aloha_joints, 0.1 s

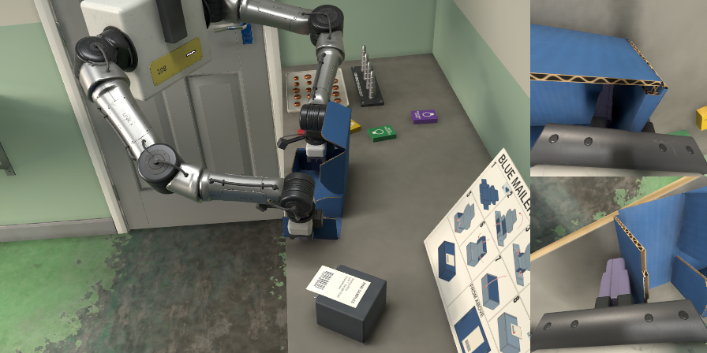R joints 59 21 -59 53 73 -87 -1, 643 -191 849, -12 25 -96, -41 87 27, 0. L joints 81 20 -111 88 83 -75 97, 509 88 844, -7 15 -99, -42 89 16, 17. Torso joints 361. Base. Camera 1242 -997 1776, -53 61 -59, 80 59 -11
[1.412, 0.345, -1.934, 1.534, 1.442, -1.315, 1.684, 0.18, 1.038, 0.374, -1.030, 0.928, 1.267, -1.522, -0.022, 0.00, 0.361, 0.000, 0.000, 0.000]

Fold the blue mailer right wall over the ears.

[1.399, 0.339, -1.945, 1.522, 1.438, -1.316, 1.685, 0.16, 1.042, 0.394, -1.044, 1.017, 1.237, -1.544, 0.051, 0.00, 0.360, 0.000, 0.000, 0.000]
